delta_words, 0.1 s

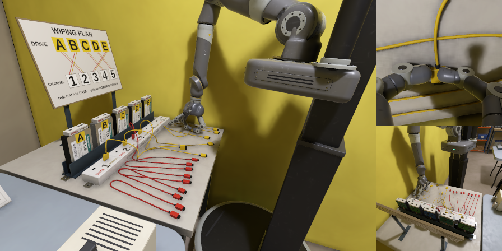R 50 444 982, -5 100 3, -88 -6 48, 7, tips 0 -22 158, 30 125 157, 0 7 158, -30 124 157. Base. Camera 454, 3 39 92, 100 -8 0

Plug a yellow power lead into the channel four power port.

R right 1 down 3 near 1 tipaway 0 close 7t500506498i500494505m500498499r500497503 B500500500
